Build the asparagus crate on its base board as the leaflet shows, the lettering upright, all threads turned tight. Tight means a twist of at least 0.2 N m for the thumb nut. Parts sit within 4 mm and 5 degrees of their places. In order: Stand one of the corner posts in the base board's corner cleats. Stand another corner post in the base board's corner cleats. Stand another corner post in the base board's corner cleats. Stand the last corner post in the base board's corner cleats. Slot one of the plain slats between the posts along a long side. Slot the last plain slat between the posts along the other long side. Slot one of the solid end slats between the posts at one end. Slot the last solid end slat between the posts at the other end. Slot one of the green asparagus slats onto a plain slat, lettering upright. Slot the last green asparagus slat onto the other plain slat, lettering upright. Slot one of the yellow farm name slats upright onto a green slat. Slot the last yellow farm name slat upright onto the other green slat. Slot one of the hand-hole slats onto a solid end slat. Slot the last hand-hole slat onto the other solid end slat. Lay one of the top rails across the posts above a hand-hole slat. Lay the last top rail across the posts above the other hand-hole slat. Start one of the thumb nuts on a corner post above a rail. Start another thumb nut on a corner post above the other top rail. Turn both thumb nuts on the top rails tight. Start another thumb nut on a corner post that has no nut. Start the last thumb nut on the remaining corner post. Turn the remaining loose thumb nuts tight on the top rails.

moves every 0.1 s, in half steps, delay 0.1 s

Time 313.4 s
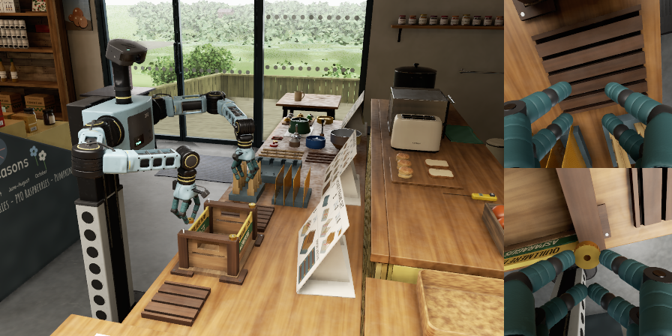C520 R440672588492600504452500412020t519481630i519518631m481507627r481492627e376607551 L490672684500600500413500549031t518524631i519476631m481476631r481523631e454606752

L495496518500484500500
L495492539500466500500
L494486569498438501500
L493482597498416501500
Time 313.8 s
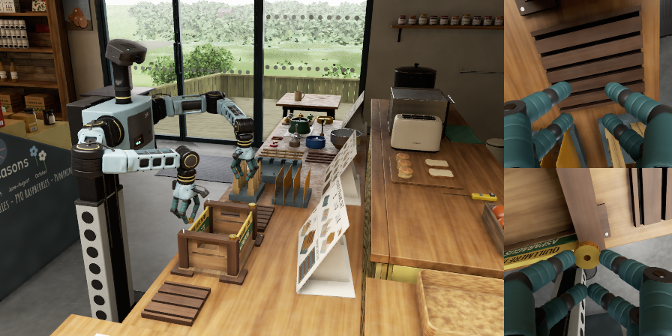C520 R440672588492600504452500412020t519481630i519518631m481507627r481492627e376607551 L489671686500600500410500543031t518524631i519476631m481476631r481523631e453605754

L491478615497398502500
L489476626497388502500
L489474630498382504500
L489474633498380504500
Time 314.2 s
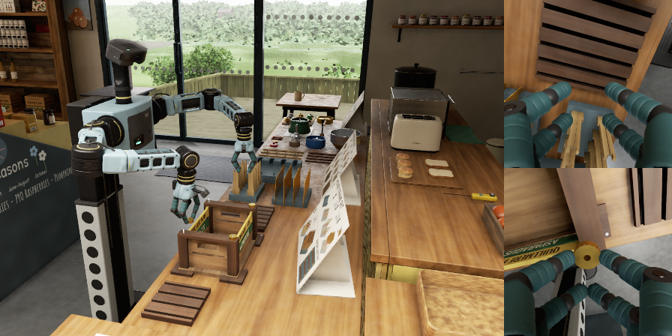C520 R440672588492600504452500412020t519481630i519518631m481507627r481492627e376607551 L488668703500600498400500493031t518524631i519476631m481476631r481523631e447605768

L490474632499380506500
L489474630499380506500e427498574
L488476632500380507500e429496563
L488476632500380507500
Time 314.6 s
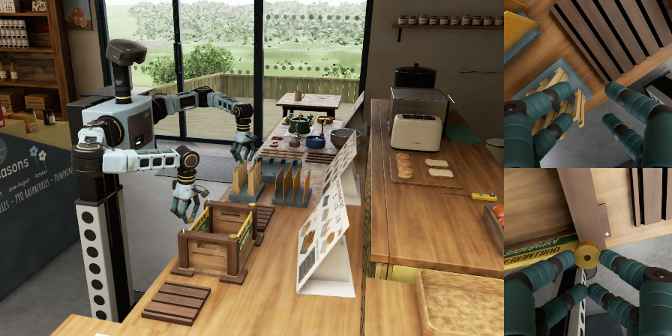C520 R440671588492600504452500412020t519481630i519518631m481507627r481492627e376607551 L487664724500600496427497432031t518524631i519476631m481476631r481523631e435605783

L489476633500380507500
L489474633500380507500
L489474633498380508500
L489474633498380508500
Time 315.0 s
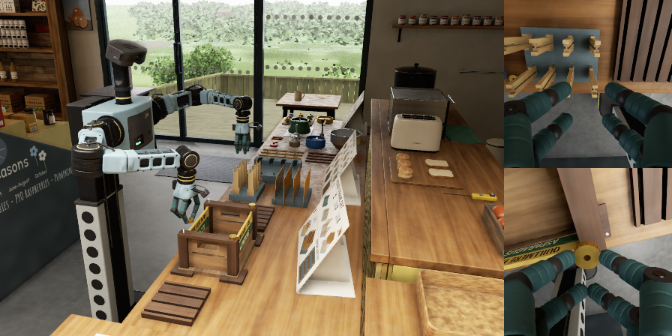C520 R440671588492600504452500412020t519481630i519518631m481507627r481492627e376607551 L486660746499600495486495401031t518524631i519476631m481476631r481523631e423606792

L489474630500380510500
L489474630501380509500
L489476630501382509500
L488486629502384511500
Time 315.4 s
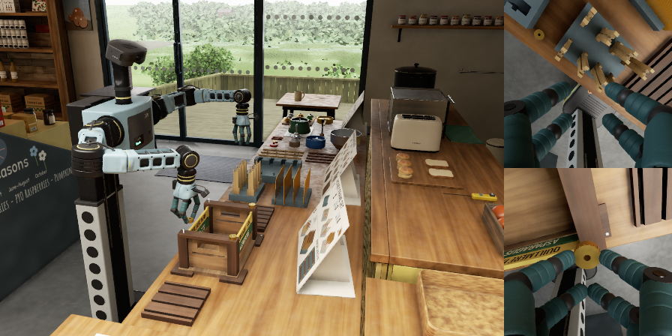C520 R440671588492600504452500412020t519481630i519518631m481507627r481492627e376607551 L485656767499600492551494414031t518524631i519476631m481476631r481523631e413608797

L489526609501402509500
L492574585501422509500
L494612559501448504500
L497630538502466503500
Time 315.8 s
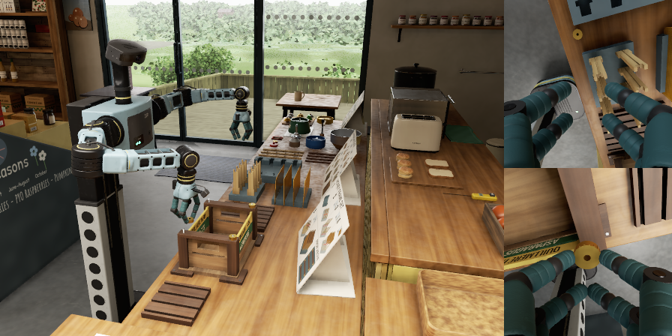C520 R440671588492600504452500412020t519481630i519518631m481507627r481492627e376607551 L483659785498600491590498456031t518524631i519476631m481476631r481523631e408609798

L497638524503478501500
L496642515502486499500
L497644509502490499500
L496642508
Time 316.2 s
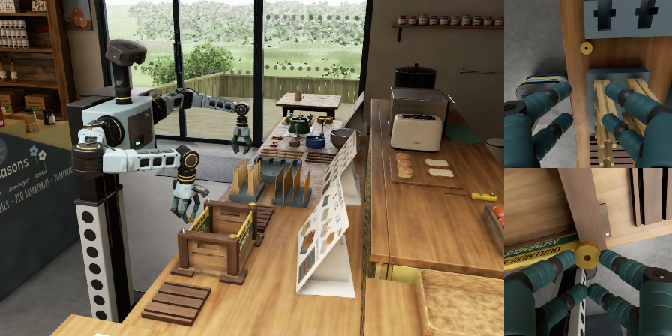C520 R440671588492600504452500412020t519481630i519518631m481507627r481492627e376607551 L483681790497600491596500472031t518524631i519476631m481476631r481523631e410611798

L498638504e550512481
L497630502501498497500e554516476
L498606501
L497578502
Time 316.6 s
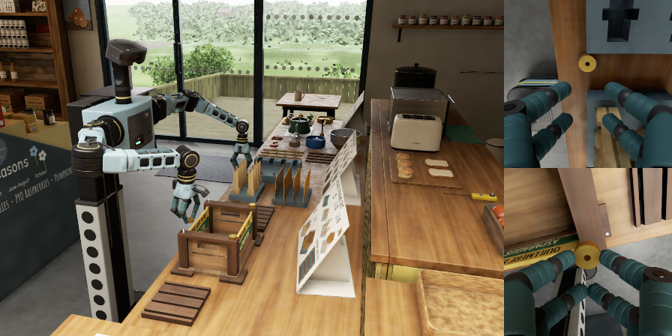C520 R440671588492600504452500412020t519481630i519518631m481507627r481492627e376607551 L483704791497600491597501475031t518524631i519476631m481476631r481523631e417613795

L498544501
hold
hold
hold
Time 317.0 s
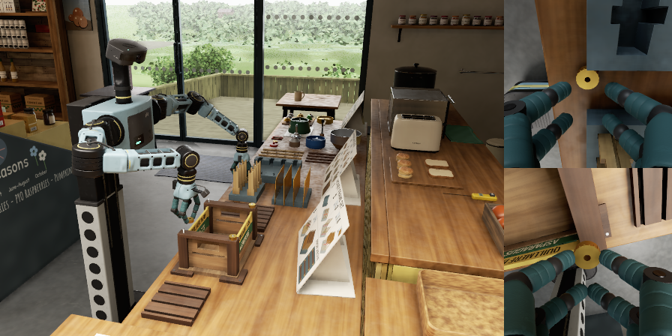C520 R440671588492600504452500412020t519481630i519518631m481507627r481492627e376607551 L483714792498600491597500475031t518524631i519476631m481476631r481523631e421615793

L499500498
hold
L496506498
L495518496501502502500
L495528496501504502500
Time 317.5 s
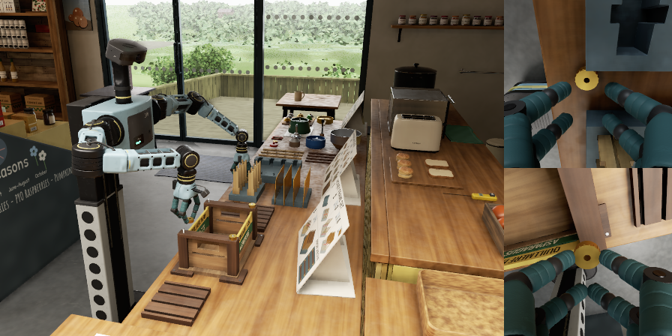C520 R440671588492600504452500412020t519481630i519518631m481507627r481492627e376607551 L483714791498600491597500475031t518524631i519476631m481476631r481523631e421615793

L496532498
L498528497
hold
hold
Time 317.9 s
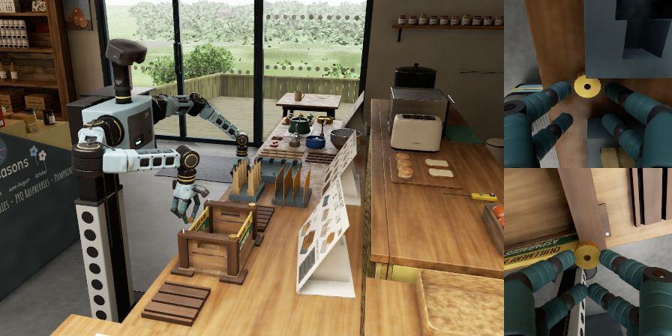C520 R440671588492600504452500412020t519481630i519518631m481507627r481492627e376607551 L483719791497600492596501473031t518524631i519476631m481476631r481523631e424617791

hold
Lt500495500i500504500m500505500r500495500
L498500501
Li500504500m500505500
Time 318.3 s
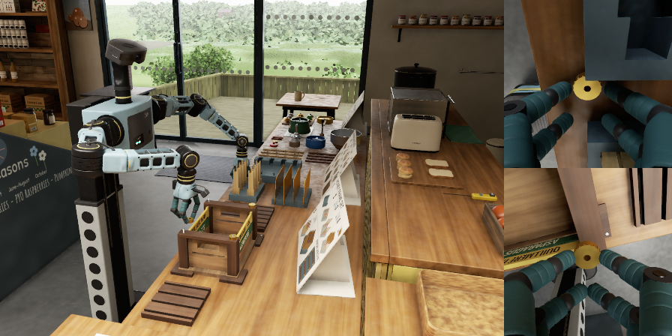C520 R440671588492600504452500412020t519481630i519518631m481507627r481492627e376607551 L483720791497600492596500473028t518522631i519478631m481478631r481521631e424617790

Lt500496500i500504500m500504500r500496500
Lt500499499i500502499m500502499r500498499
Lt500496499i500507498m500507498r500494498
Lt500492497i500511496m500511496r500490496
Li500512496m500511496r500489496
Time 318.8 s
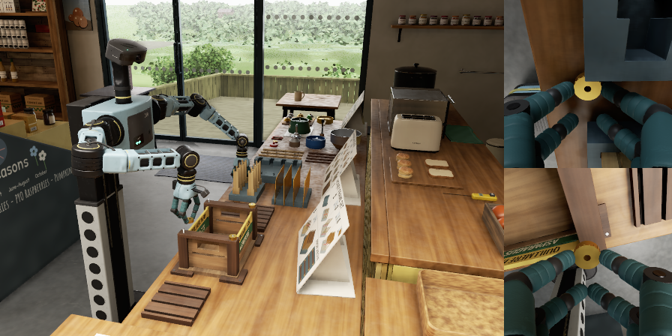C520 R440671588492600504452500412020t519481630i519518631m481507627r481492627e376607551 L483720791497600492596500473023t518519631i519480631m481483630r481517630e424617790

Lt500491497i500512496m500508497
Lt500493498i500510497m500503499r500497499
Lt500496500i500506499m500496502r500504502
Li500505499m500495502r500505502
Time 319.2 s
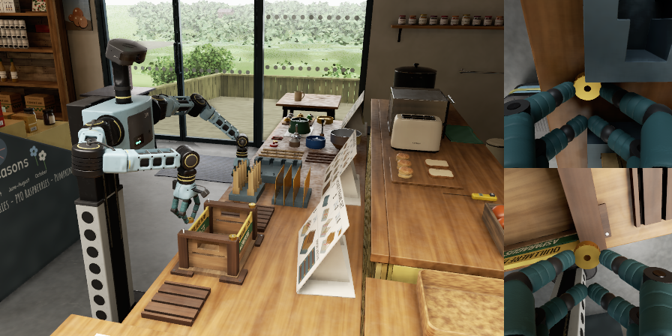C520 R440671588492600504452500412020t519481630i519518631m481507627r481492627e376607551 L483720791497600492596500473021t518518630i519481630m481493627r481507627e424617790

Lt500497500
Lt500496499i500508498m500499501r500501501
R497500499500498500500 L497498499t500495498i500510497m500502499r500498499
R499500498502486499500 L497482499t500494498i500511497m500503499r500497499
R499500496501470497500 L497458499t500495498i500509497m500501499r500498499
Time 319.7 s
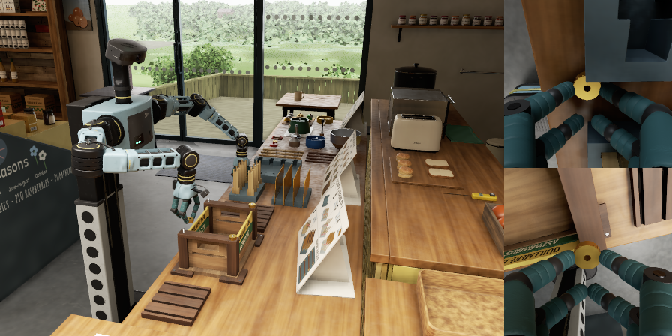C520 R440671588492600504452500412020t519481630i519518631m481507627r481492627e376607551 L483720791497600492596500473021t518518631i519481631m481489629r481511629e424617790

R499502491501446494500 L499422498t500497499i500505498m500497501r500503501
R497502488501424494500 L498390497
R497504485501406494500 L498368497t500496499i500507498m500499501r500502501
R498504482500396493500 L498356497t500495499i500509498m500502500r500498500
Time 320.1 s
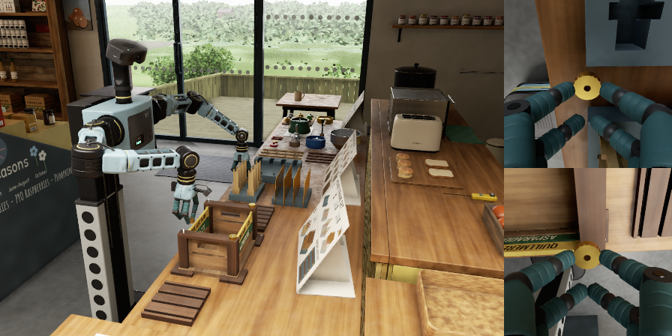C520 R440672587493600503476501403020t519481630i519518631m481507627r481492627e376607551 L483710791498600492596500473022t518518631i519480631m481488629r481511629e419614794

R498504482500392493500 L498352497t500494498i500510497m500504499r500496499
R498506482498390494500 L497352495500498500500t500493497i500511496m500504498r500495498
R499506484498388497500 L497350495t500492497i500512496m500504498r500496498
R499504484496388498500e494496499 L497350492t500493498e483492504
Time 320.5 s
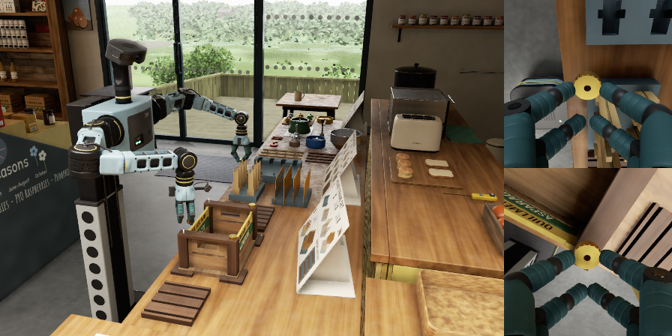C520 R440673584496600500534501406020t519481630i519518631m481507627r481492627e374608551 L483687790498600492596500474021t518518631i519481631m481491629r481509628e410611798

R500504483496388498500e494494499 L497350488499496503500e494492502
R499504481496388498500 L495350486i500513495m500502499r500498499e504492499
R498504482496388501500 L495352479499494503500t500492497
R498506482494388502500 L493358468499492503500i500512496r500499500
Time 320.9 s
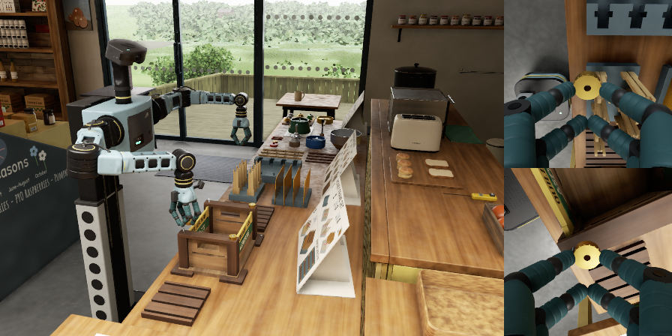C520 R440674582499600496583499445020t519481630i519518631m481507627r481492627e373608550 L483663789499600492597499475020t518518631i519481631m481493627r481507627e407609799

R499504484494394502500 L490386442501484502500t500493498m500501500
R499504484494402502500 L485422414501476502500
R498504487495420503500 L483468386501470502500
R499502491495440503500 L479502369501464502500
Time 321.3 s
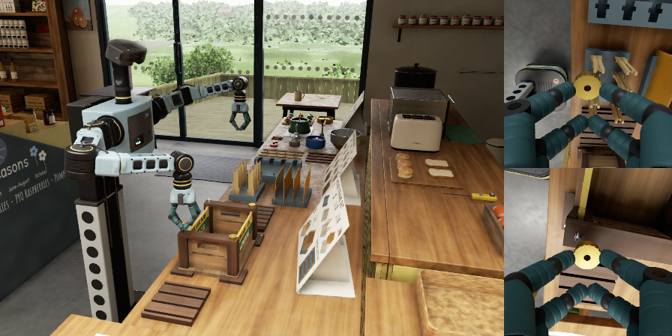C520 R440675579502600493600499502020t519481630i519518631m481507627r481492627e371608550 L481644781499600492599500483020t518518631i519481631m481493628r481507627e409608798

R498502494497464502500 L478524360499462503500
R499500498 L478532358498460501500i500510497m500500499r500500499
L477536356498460501500t500494498m500499500r500501500
Re504500499 L476536354498458501500e549486479
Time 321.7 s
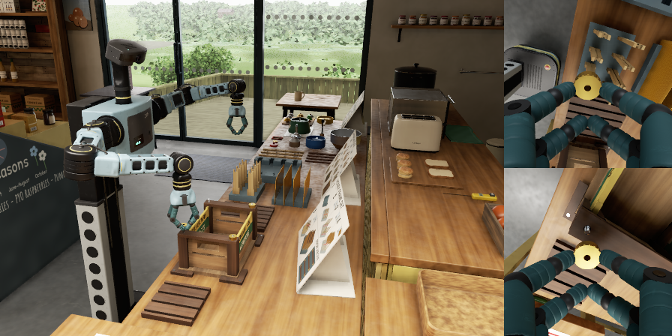C520 R440675578502600491596500529020t519481630i519518631m481507627r481492627e371608550 L479645760500600494600500504020t518518631i519481631m481493628r481507627e412607797

L476536354498458501500t500493498m500501500r500500501e556482472
L476536354498458501500t500492497i500512496m500502499r500498499e567480464
Re500496500 L476538354498460501500i500513496e573482458
L476538354497460499500i500512496r500498499e581482445
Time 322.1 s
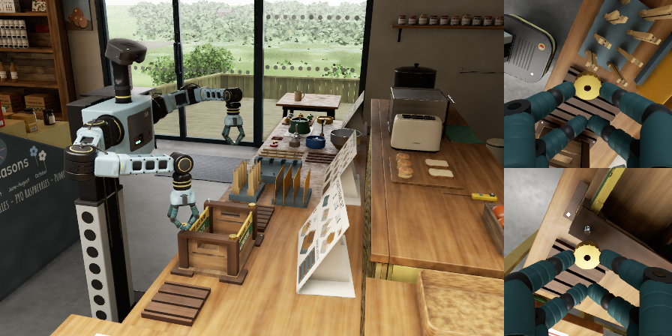C520 R440675578502600491596501529020t519481630i519518631m481507627r481492627e371609550 L475651737502600494596500527020t518518631i519481631m481492627r481508628e420605793

L476536354499460498500t500493498m500501500e586482434
L475536355499458498500e588484423
L475536355497458499500e587488415
L475538355497458499500e585488401
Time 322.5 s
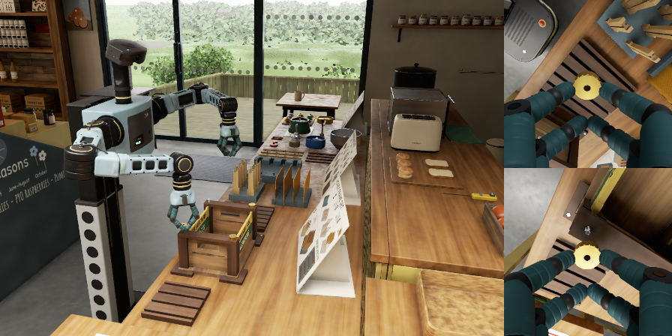C520 R440675578502600491596500529020t519481630i519518631m481507627r481492627e371608550 L472657714503600496588499548020t518517631i519481631m481493627r481507627e434602783

L477538356497460499500
L477538356497460499500
L475538355496460498500
L475538355496460498500t500494498i500511496r500499500
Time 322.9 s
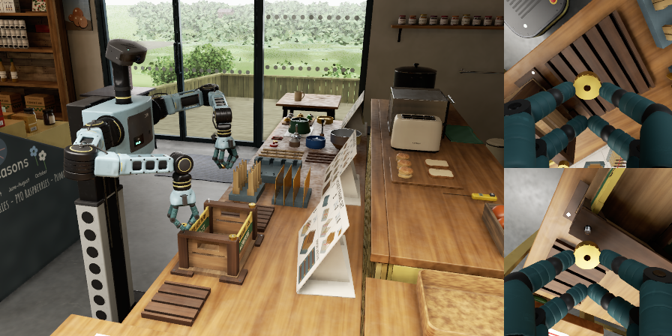C520 R440675578502600491596500529020t519481630i519518631m481507627r481492627e371608550 L469664691505600497574499567020t518517631i519481631m481493628r481507627e447600766

L475538355494458499500
L476536357494458499500
L476534361496460498500
L476534369496464498500m500499500r500501500
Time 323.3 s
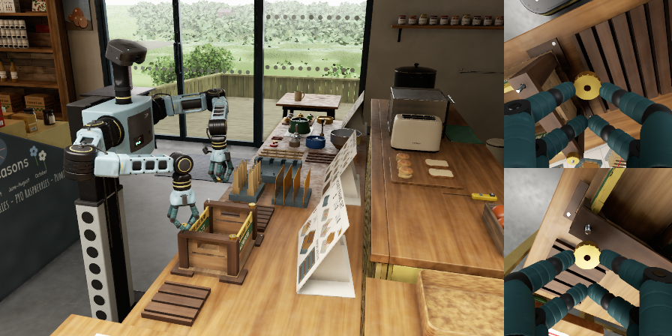C520 R440675578502600491596500529020t519481630i519518631m481507627r481492627e371608550 L466670668506600497557499582020t518518631i519481631m481493628r481507628e455602744

L480528393496470498500
L484520419496478498500
L487510453496486498500t500493498m500501499r500499499
Li500513496m500502499r500498499
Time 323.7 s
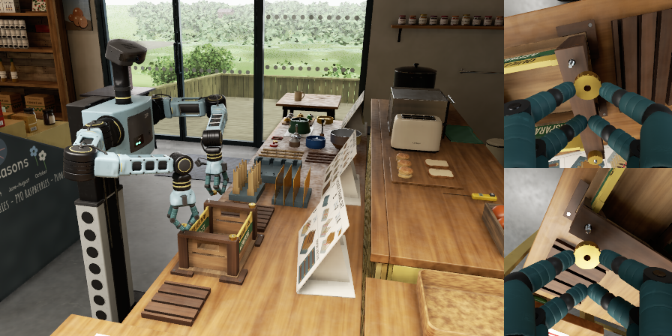C520 R440675577502600491596500529020t519481630i519518631m481507627r481492627e371608550 L463675649508600498542499591020t518518631i519481631m481492628r481508628e456606726

Lt500494498i500511497m500501500r500499500
L497500499t500496499i500507498m500496502r500504502
Lt500497499i500505498m500495502r500505502
hold
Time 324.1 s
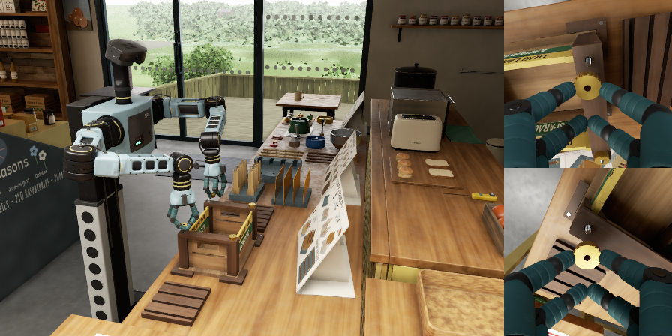C520 R440675578502600491596500529020t519481630i519518631m481507627r481492627e371608550 L462675646508600497539500592021t518518631i519481631m481492628r481508628e456606723

R496500508502500499500 L493502504498500501500
R493504522503500501500 L482506510499500503500
R490510528 L477510513501500504500
R492514527503500501500 L479512512
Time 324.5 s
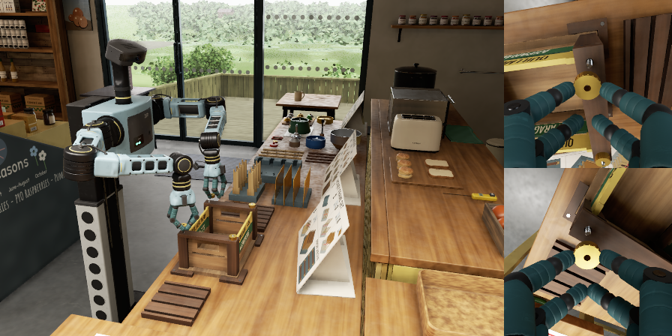C520 R440676578502600492596500529020t519481630i519518631m481507627r481492627e371608550 L461676646508600497539500592021t518518631i519481631m481488629r481512629e456606723

R494516516 L487516509e500502500
R497516509 L492516506
R498514504 L495514503
hold
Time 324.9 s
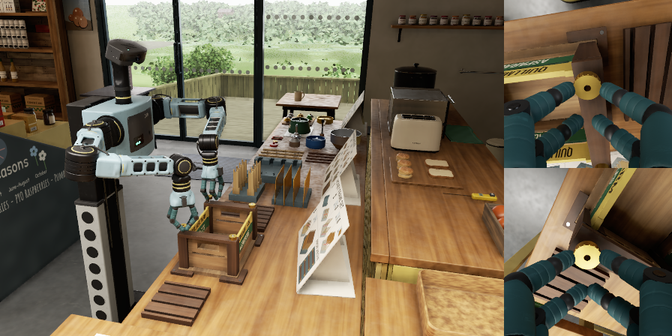C520 R439678582502600493596500529020t519481630i519518631m481507627r481492627e371609550 L459678647506600497539500592021t518518631i519481630m481488629r481512629e456607724

hold
hold
hold
R497502502t500506498i500488495m500500501r500500501 L499502503i500505499
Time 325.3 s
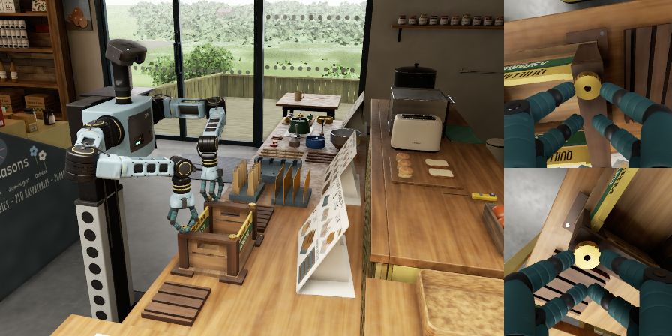C520 R439679582502600493596500529020t519481630i519518631m481507627r481492627e372609550 L459680647506600497539500592021t518518631i519481630m481488629r481512629e456607724

R497506502t500506499i500489496m500501501r500499501 L499506503t500497499m500499500r500501500
R497508502t500505499m500502501 L499510503
R498508501500502500500i500490497r500498501 L498510501500502500500
R497506502497512499500 L497506499499514498500
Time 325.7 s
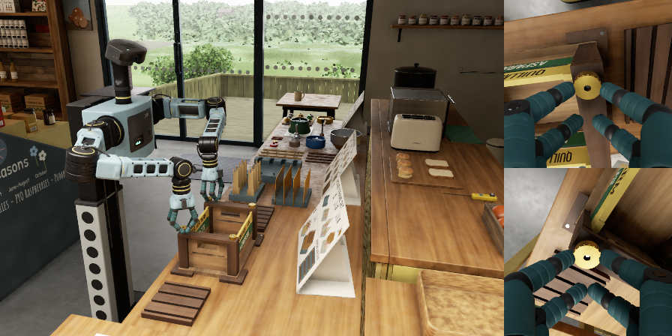C520 R439680582502600493596500529020t519481631i519518631m481507628r481491628e372609550 L459680647506600497539500592022t518518631i519480631m481487629r481513629e456608724

R494502502497532499500i500491497 L495502496498532497500
R487500502497570499500m500501500 L490500492498570497500
R481500501497606499500r500499500 L485500488499606498500
R478500503498632501500e507498500 L481500489499634498500
